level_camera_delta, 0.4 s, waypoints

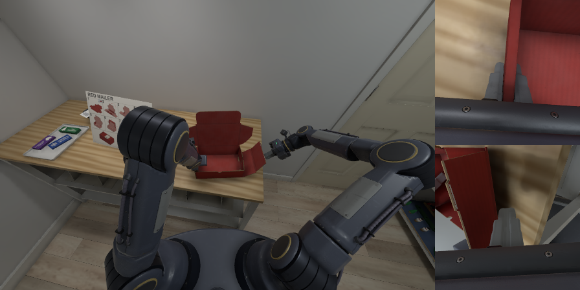R 231 604 439, -71 71 -3, 70 71 3, 0. L -108 645 440, -2 87 49, 100 0 4, 9. Base. Head 0 49. Camera 668, 0 75 66, 100 0 0

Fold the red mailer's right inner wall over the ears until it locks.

R459478499501500477539 L499504499500501501495 B500500500
